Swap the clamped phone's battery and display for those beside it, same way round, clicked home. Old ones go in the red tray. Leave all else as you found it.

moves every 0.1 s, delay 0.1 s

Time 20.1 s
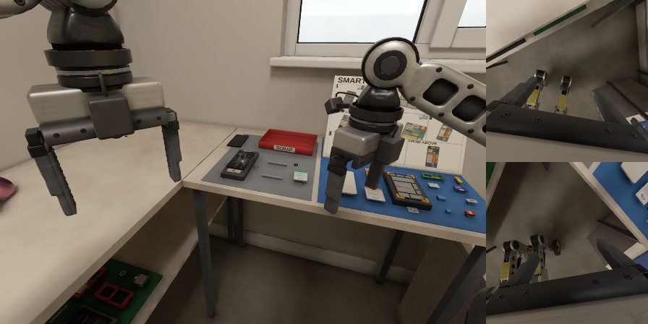C528 R547565332500600500582500557110e604542301 L463546309500600500582500557110e420504252 E465528

hold
B501500498
B503500493
B506500486
B509500479
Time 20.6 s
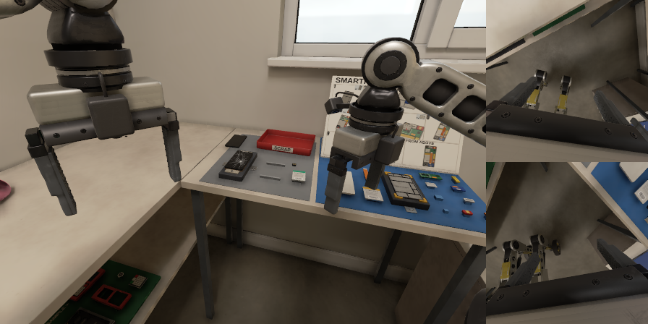C528 R547565332500600500582500557110e604542302 L464546309500600500582500557110e420504252 E465528

B512500472
R501500500 B515499466
B518499460
L501500501 B521499454
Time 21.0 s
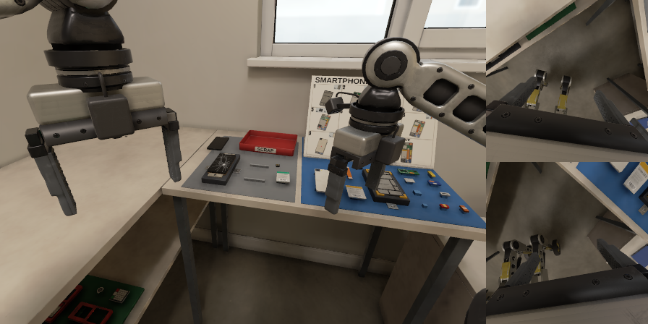C528 R548565332500600500582500557110e604542302 L463546309500600500582500557110e420504250 E465528

B523499448
B525499443
B527499438
B529498434
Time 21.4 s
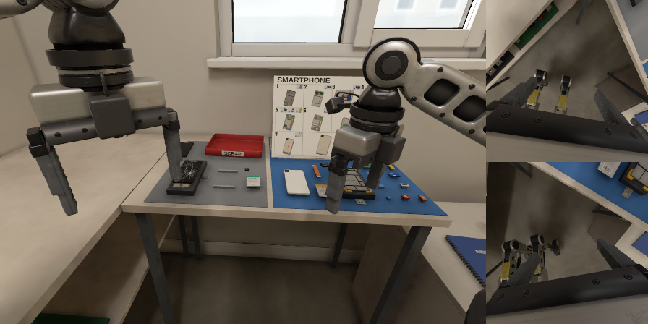C528 R548565332500600500582500557110e603542302 L464546309500600500582500557110e421504249 E465528

B531498430
R501500500 B532498426
B534498423
L501500500 B535497421
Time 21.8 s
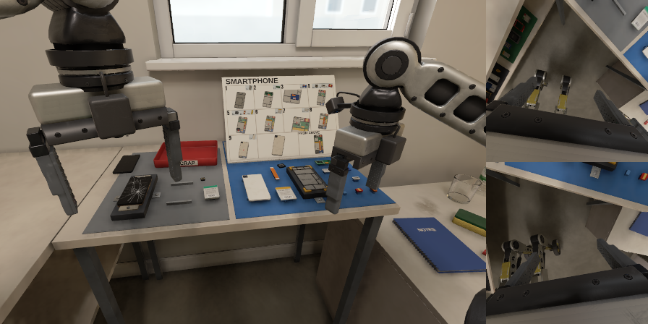C528 R548565332500600500582500557110e603542303 L464546309500600500582500557110e421504248 E465528

B535497420
B536497418
B536497417
R500501500 B536497418
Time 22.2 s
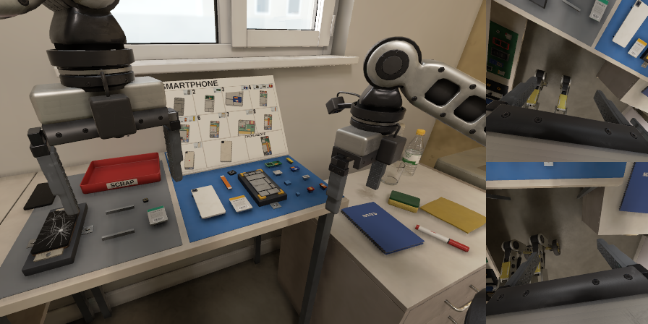C528 R548565332500600500582500557110e603542303 L464546309500600500582500557110e421504248 E465528

B536498419
B535498419
B534497421
B534497424
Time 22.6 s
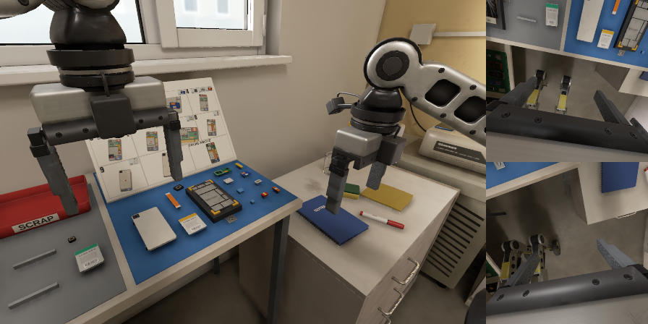C528 R548565332500600500582500557110e603542302 L464546309500600500582500557110e421504248 E465528

B533498426
B531498429
B529498434
R500500500 B527498438
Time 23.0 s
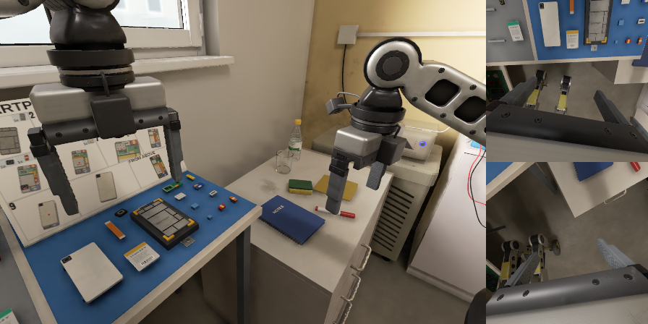C528 R548565332500600500582500557110e603542302 L464546309500600500582500557110e421504249 E465528

B525499443
B523499448
B520499454
L499500500 B518499459
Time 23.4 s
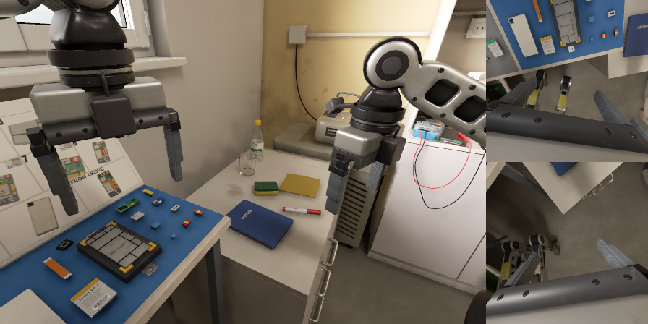C528 R548565332500600500582500557110e605542301 L464546309500600500582500557110e421504252 E465528

R500500500 B515500465
B512500472
R499500500 L500500499 B509500479
B506500486
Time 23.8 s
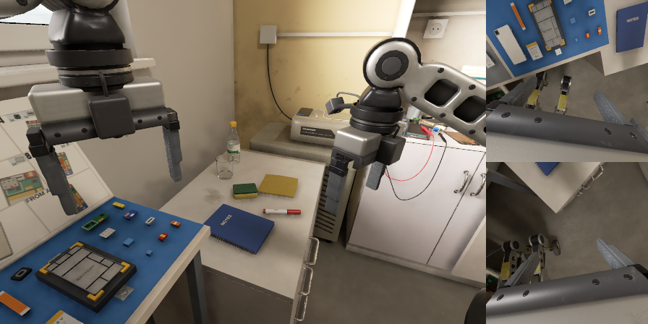C528 R548565332500600500582500557110e604542301 L464546309500600500582500557110e421504252 E465528

R499500500 B503500493
hold
hold
E501500
E513501
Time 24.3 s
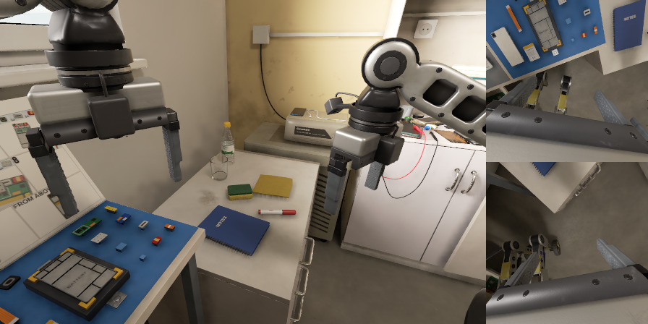C528 R547565332500600500583500557110e604542301 L464546309500600500582500557110e421504252 E465528

E535502
E564504
E594507
E620509
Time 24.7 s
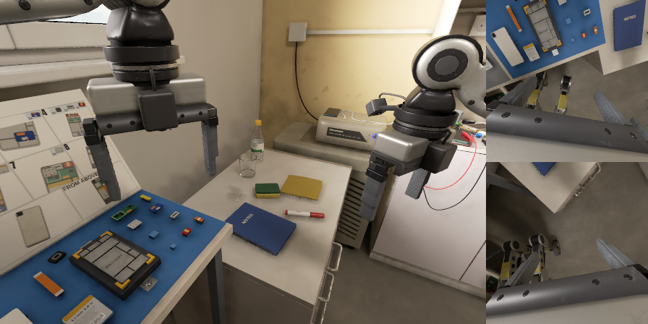C529 R571565318500600500593500536110e619542275 L484546315500600500593500536110e429503270 E479528

E641510
E655511
E661511
E660511
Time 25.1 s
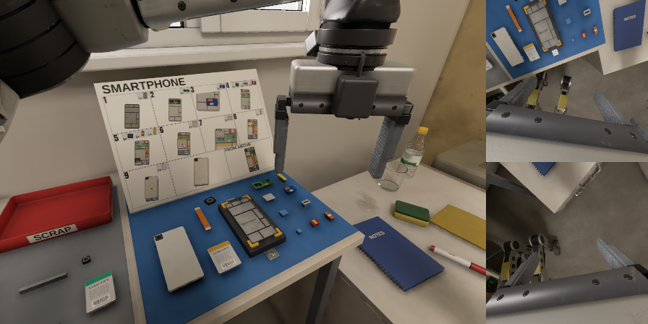C532 R613564256500600500596500472110e625540192 L541544306500600500596500472110e470502303 E516531

E651510
E635509
E613508
E585506
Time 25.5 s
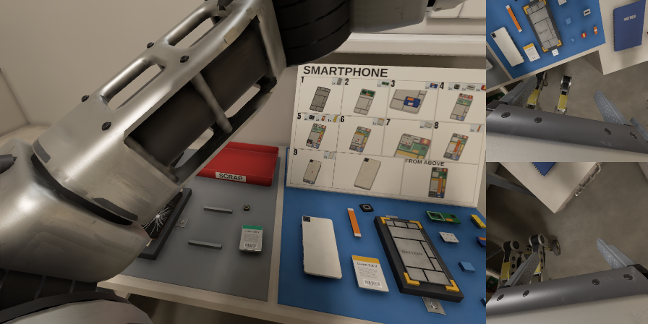C534 R611563191500600500566500425110e588540130 L578544271500600500567500425110e516501307 E548533

E553504
hold
hold
hold
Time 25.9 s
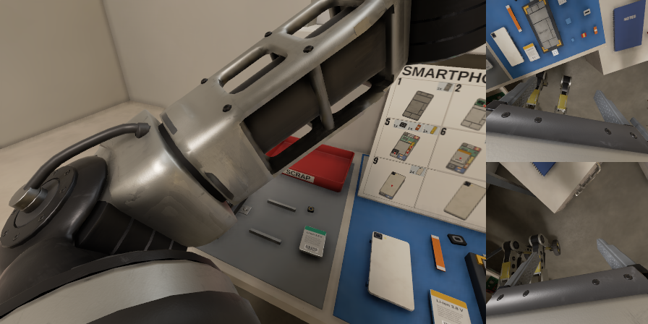C535 R600563165500600500547500412110e563539112 L586543251500600500547500412110e535501300 E562534

hold
hold
hold
L496502504500498500470
L490504509500497500500
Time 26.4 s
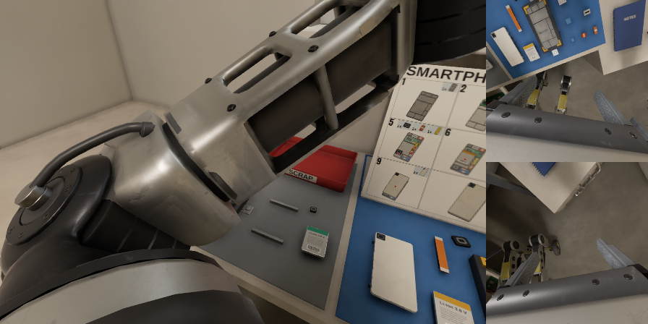C535 R600563165500600500547500411110e562539112 L586543251500600500548500412096e535501301 E562534

L482507518500496500500
L474510525500496500500
L467513531500495500500
L464515535500494500500e470503541
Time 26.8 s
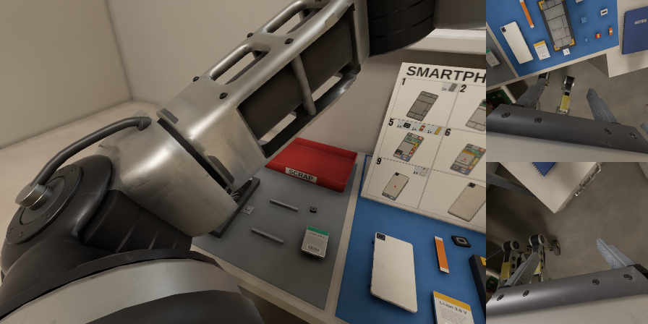C535 R600563165500600500547500411110e562539112 L575548262500600500553500415080e527502315 E562534

L463515536500494501500e466504539
L462514536500494501500e464507537
L463515535500494501500e462510535
L463515535500494500500
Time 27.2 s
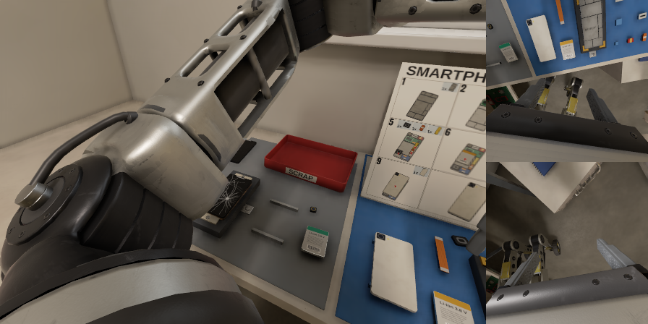C535 R600562165500600500547500411110e562539112 L558555278500600500561500421080e511505332 E562534

L463515536500493500500
L463515536500493501500
L463515536500493501500
L462514536501493501500
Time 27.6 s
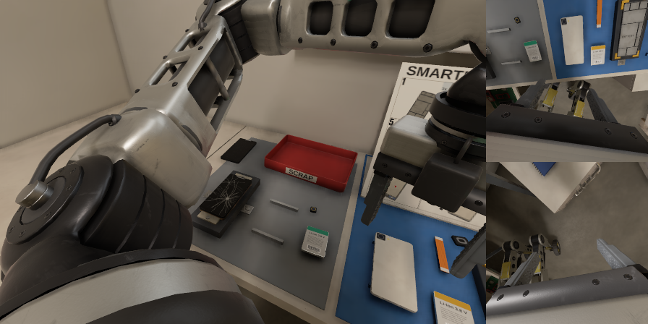C535 R600562165500600500547500411110e562539112 L542561294501600499569499428080e490513344 E562534

L462514535501493501500
L463515535500493500500e442524508
L463515536500493500500
L463514536501493500500
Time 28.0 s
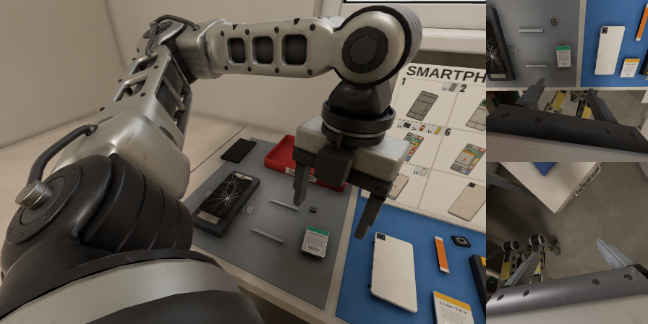C535 R600562165500600500547500411110e562539112 L525568309501600500577499436080e465524348 E562534

L463515536501493501500
L463515536500493501500
L463515536500493501500
L463514536501494500500
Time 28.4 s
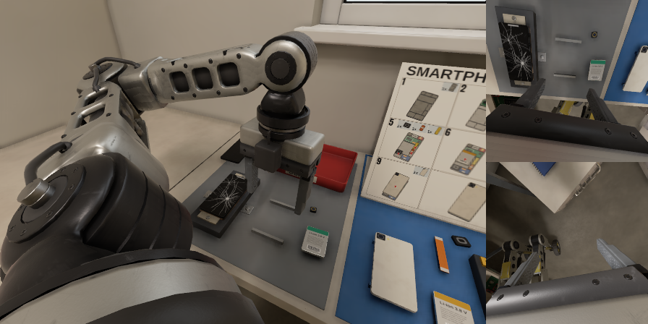C535 R600562165500600500547500411110e562539112 L511574323500600499582499443080e446535344 E562534

L464514535501495500500e461526473
L467513533500495501500e468520475
L473511528500495501500e475508479
L478509522501496501500e481497483
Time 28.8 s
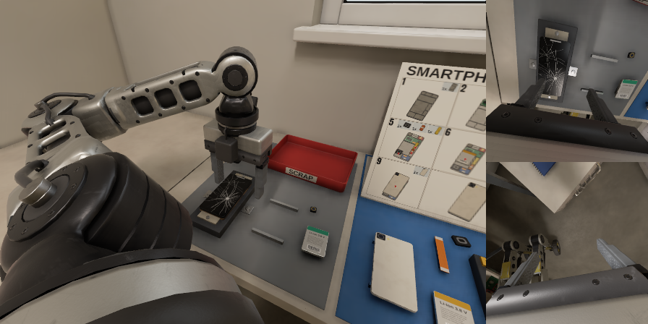C535 R600562165500600500547500411110e562539112 L494580339500600499587499451080e426546331 E562534

L486507514501497500500e487495488
L493505507e493496493
L498503503
hold
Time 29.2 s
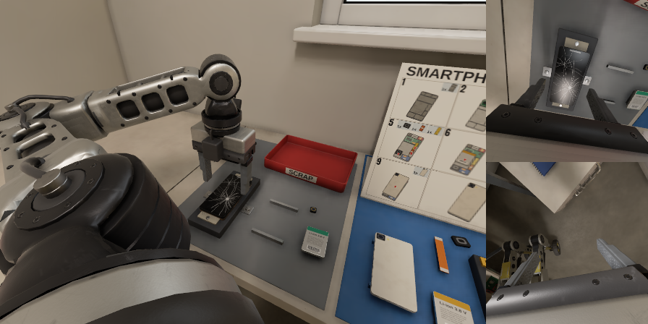C535 R600563165500600500546500411110e562539112 L490583343500600500588500453080e422545327 E562534

hold
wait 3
L501499500
hold
hold
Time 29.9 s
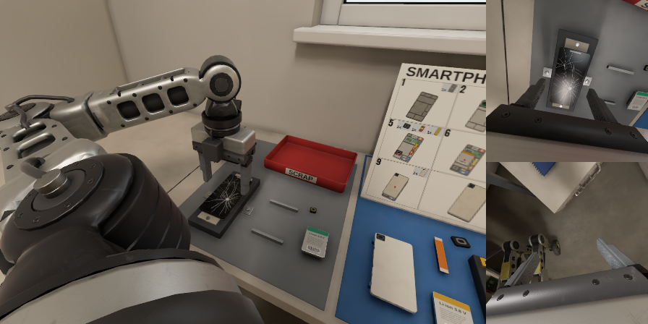C535 R600563165500600500546500411110e562539112 L490583343500600500588500453080e422545327 E562534

hold
L501506500500500500496
L501511501
L501514501
L500514501
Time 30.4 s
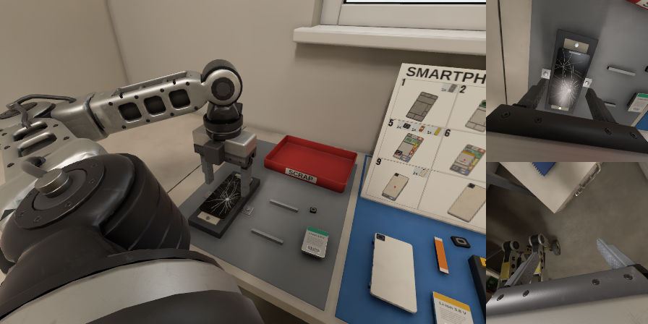C535 R600563165500600500547500411110e562539112 L491586343500600500588500453076e422545327 E562534

L500511501
L500507500
hold
hold
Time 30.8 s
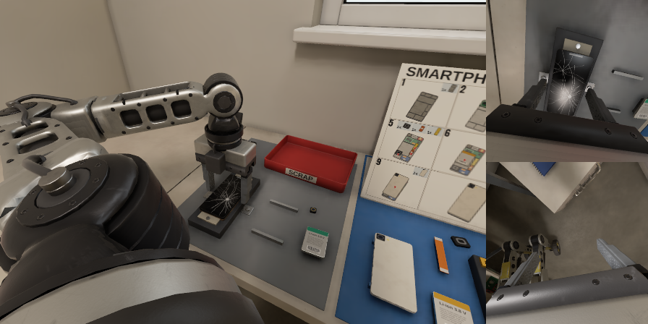C535 R600563165500600500547500411110e562539112 L491590343500600500588500453076e421544327 E562534

hold
L500500500500500500460
L500500500500500500460
L500500500500500500460
L501500500500500500490
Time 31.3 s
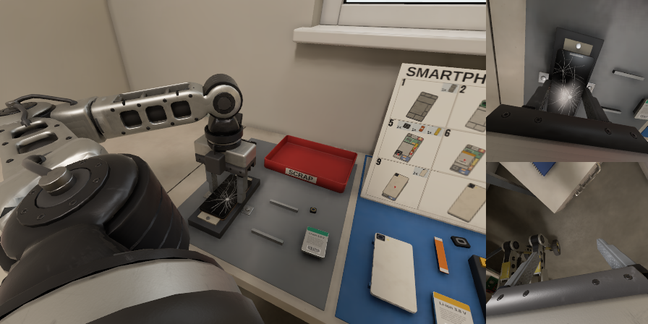C535 R600563165500600500547500411110e562539112 L491591343500600500588500453059e421544326 E562534

L501497500500500500490
L501492500500500500490
L503487502
L507484507
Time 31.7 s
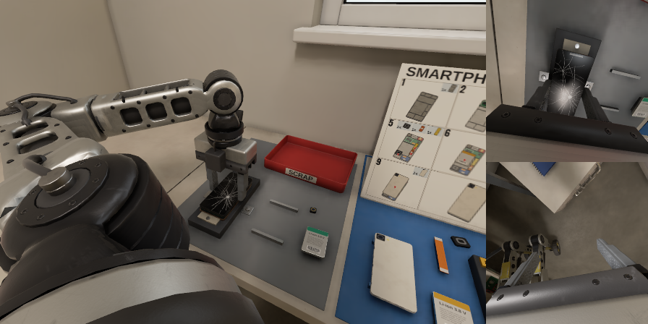C535 R600563165500600500547500411110e562539112 L491588344500600500588500453059e421544327 E562534

L515485515500501500500
L525489524
L533494530500501500500
L536497533
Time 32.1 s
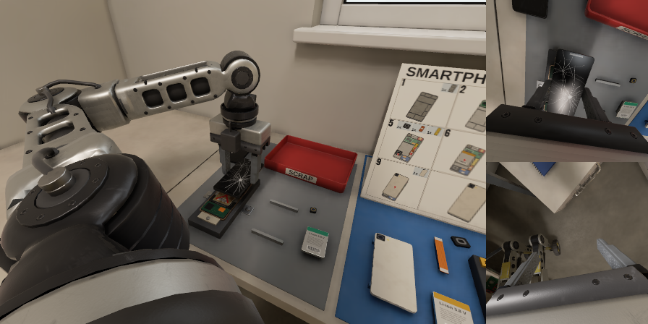C535 R600563165500600500547500411110e562539112 L502582353500600500588500452059e433540337 E562534

L536498534501501500500
L536499535
L536500535501501499500
L536501534
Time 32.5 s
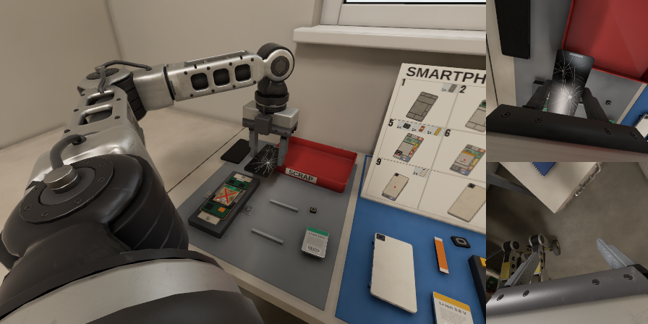C535 R600563165500600500547500411110e562539112 L518582368500600500587500451059e450536346 E562534

L535501533500501500500
L533501531500502500500e541492508
L528501527e536492505
L523501522
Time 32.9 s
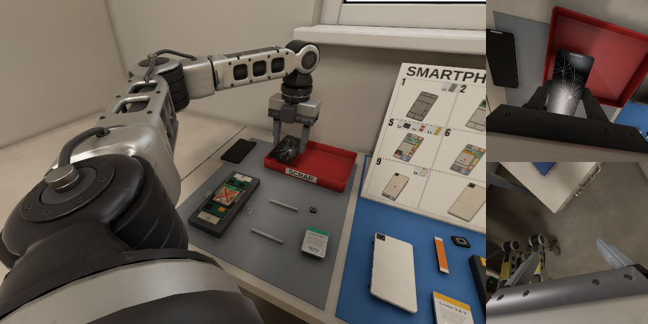C535 R600563165500600500547500411110e562539112 L532582382500600499586500449059e468532350 E562534

L515503515501501500500
L508505509
L503504504
hold
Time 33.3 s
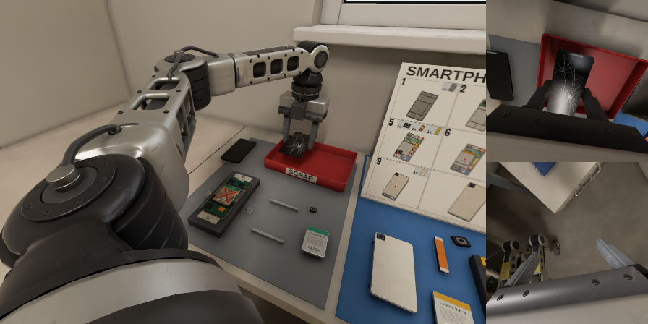C535 R600563165500600500547500411110e562539112 L537583386500600500586500448059e474532350 E562534

hold
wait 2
L501505499
L502511498
L502517498
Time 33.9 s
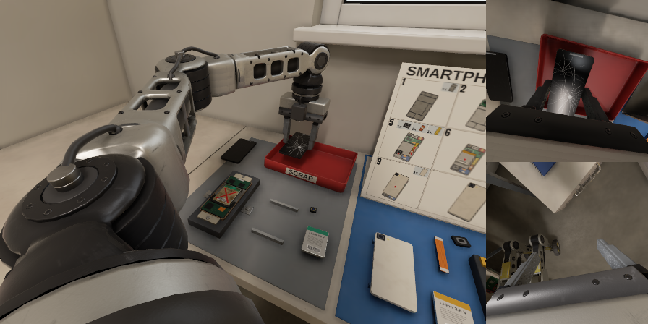C535 R600563165500600500547500411110e562539112 L537585386500600500586500448059e474533350 E562534

L502519499
L501518500500501500500
L500514500
L500509500
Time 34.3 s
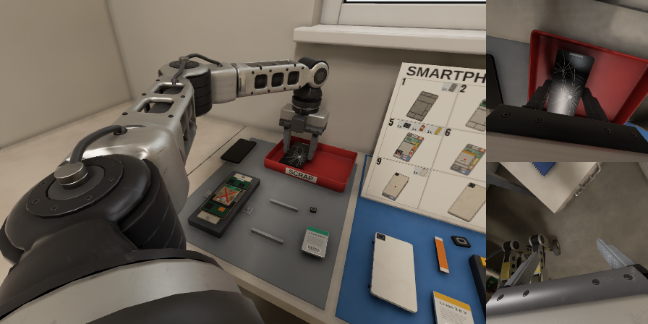C535 R600563165500600500547500411110e562539112 L538593385500600500585500448059e475535350 E562534

L500505500
hold
hold
hold
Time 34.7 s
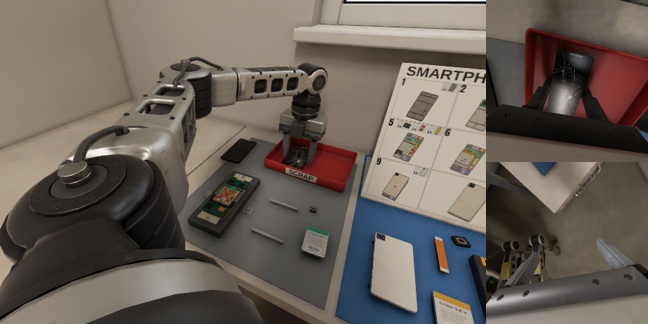C535 R600563165500600500547500411110e562539112 L538595385500600500585500448059e475536350 E562534

hold
L499501500
L499502500
hold
hold
L500500500
hold
hold
hold
L500500500500500500513
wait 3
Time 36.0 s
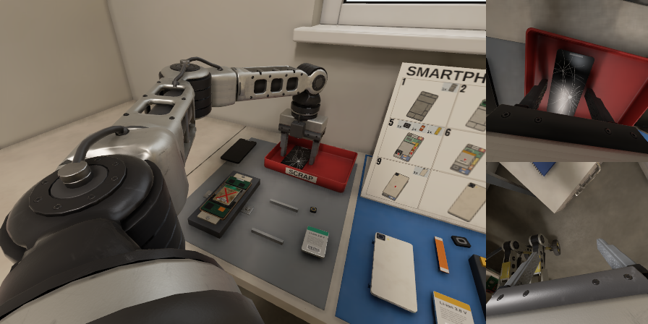C535 R600563165500600500546500411110e562539112 L538595385500600500585500448072e475536350 E562534

L500499500
L500494500
L499487498
L493479493500499500500
L485475487
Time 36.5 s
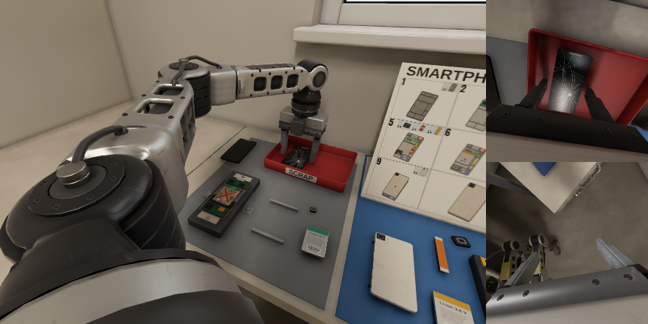C535 R600563165500600500547500411110e562539112 L537591385500600500585500448072e472535350 E562534

L475478478500499500500
L468485471
L464491467500499500500
L463496466
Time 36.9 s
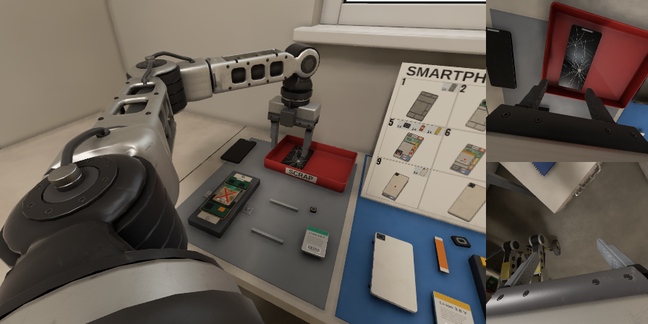C535 R600563165500600500547500411110e562539112 L525582374500600501586500449072e455535348 E562534

L462499466499499500500
L462500467499498501500
L463501466
L464502467499499500500e465511477
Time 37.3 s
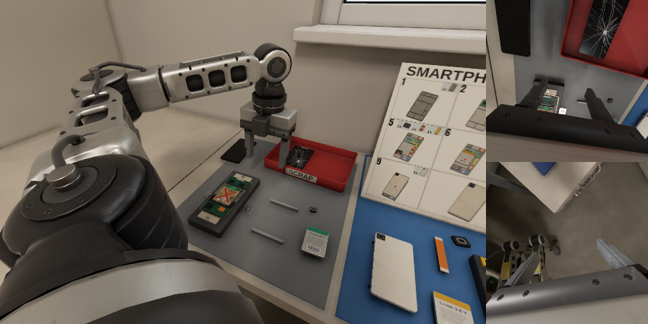C535 R600563165500600500546500411110e562539112 L509582360500600501587500451072e437538340 E562534

L466503469499499500500
L470504472499499500500
L476505478
L483507485499499501500
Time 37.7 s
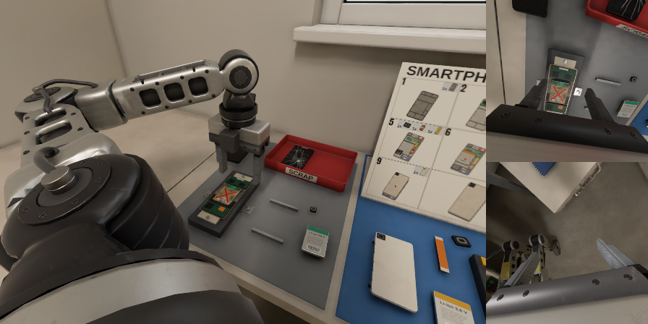C535 R600562165500600500547500411110e562539112 L495583347501600501588500452072e424542330 E562534

L491507492
L497506497
L499503499
hold
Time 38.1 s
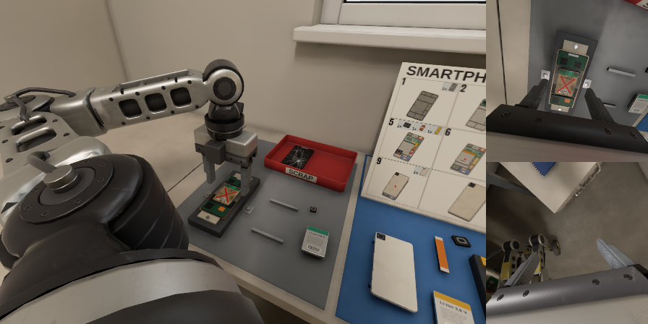C535 R600562165500600500547500411110e562539112 L491585343500600500588500453072e422542327 E562534

hold
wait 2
L500505500500500500479
L500509500e500504499
L500510500
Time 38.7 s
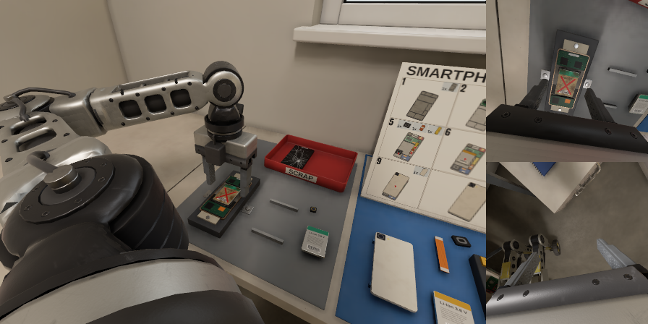C535 R600562165500600500547500411110e562539112 L491586343500600500588500453068e422542327 E562534

L500510501
L500508500
L500505500
hold
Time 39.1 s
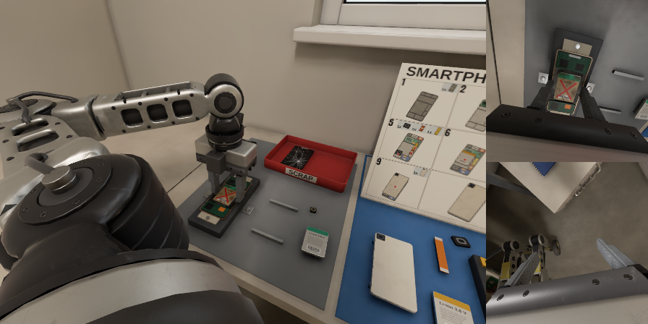C535 R600563165500600500546500411110e562539112 L491591344500600500588500453051e421543327 E562534

hold
L500502500500500500460
L500502500500500500460
L500502500500500500460
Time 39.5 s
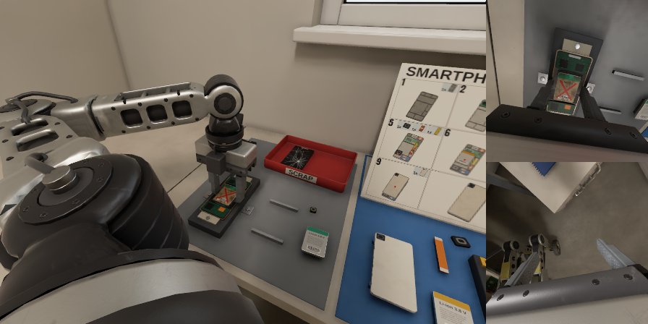C535 R600563165500600500547500411110e562539112 L491591344500600500588500453039e421543327 E562534

L500502500500500500490
L500501500500500500490
L500497500500500500490
L502491501
L510484504
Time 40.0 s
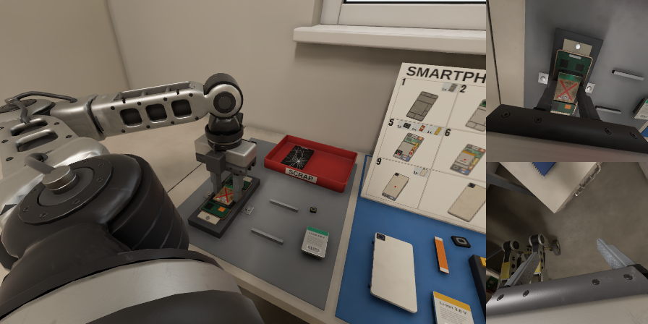C535 R600563165500600500547500411110e562539112 L491589344500600500588500453039e422543327 E562534

L519482508
L531485513500501500500
L540490518
L544494520500501500500
